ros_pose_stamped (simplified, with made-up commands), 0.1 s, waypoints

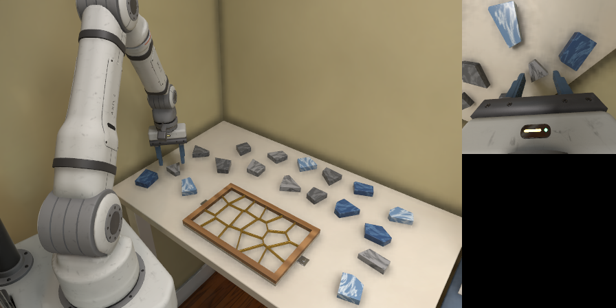R 423 341 46, 0 0 -100, -84 54 0, 58. Camera -22 -525 729, 51 64 -57, 77 -64 -3
pose: {position: {x: 0.4230, y: 0.3408, z: 0.0463}, orientation: {x: -0.478, y: 0.878, z: -0.002, w: 0.001}}
gripper: {position: 0.0577}

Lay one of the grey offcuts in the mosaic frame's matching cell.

pose: {position: {x: 0.4235, y: 0.3445, z: 0.0437}, orientation: {x: -0.480, y: 0.877, z: -0.001, w: 0.004}}
